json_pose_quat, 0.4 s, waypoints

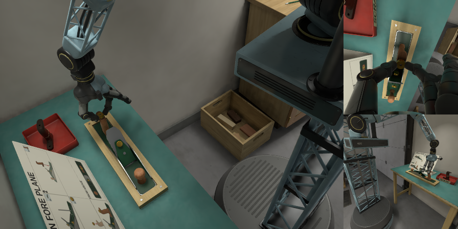R 557 511 148, 1 0 -100, 2 -100 0, 17, tips 0 -21 175, 30 111 168, 0 19 177, -30 112 166. Base. Camera -190 749 923, 53 -41 -75, -68 -73 -8
{"arm": {"position": [0.557, 0.511, 0.148], "rotation": [0.001, 1.000, 0.012, 0.006], "gripper": 0.017, "thumb": [0.000, -0.021, 0.175], "index": [0.030, 0.111, 0.168], "middle": [0.000, 0.019, 0.177], "ring": [-0.030, 0.112, 0.166]}, "base": [0.000, 0.000, 0.000]}

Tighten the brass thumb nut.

{"arm": {"position": [0.557, 0.512, 0.149], "rotation": [0.002, 0.991, -0.133, 0.006], "gripper": 0.002, "thumb": [0.000, -0.002, 0.167], "index": [0.030, 0.098, 0.176], "middle": [0.000, -0.013, 0.162], "ring": [-0.030, 0.101, 0.173]}}
